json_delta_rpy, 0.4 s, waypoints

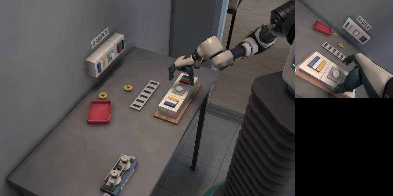R 303 -378 125, 0 0 -100, 71 -71 0, 82, tips 15 -2 125, 24 95 127, 6 94 127, -10 40 66, -21 39 60. Base. Camera 784 625 1042, -22 -70 -68, -95 31 0

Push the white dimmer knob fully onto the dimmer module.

{"arm": {"position": {"x": -5.4, "y": 5.5, "z": 19.4}, "rotation": {"roll": 0.1, "pitch": 0.3, "yaw": 0.0}, "grip": 0.98, "thumb": {"thumb_x": 0.1, "thumb_y": -5.5, "thumb_z": -1.4}, "index": {"index_x": -0.6, "index_y": 6.1, "index_z": -1.4}, "middle": {"middle_x": 0.2, "middle_y": 7.1, "middle_z": -1.6}, "ring": {"ring_x": 0.0, "ring_y": 0.1, "ring_z": -0.7}, "little": {"little_x": 0.2, "little_y": 0.0, "little_z": 0.2}}, "base": {"forward": -0.2, "left": 0.0, "turn_left": 0.0}}
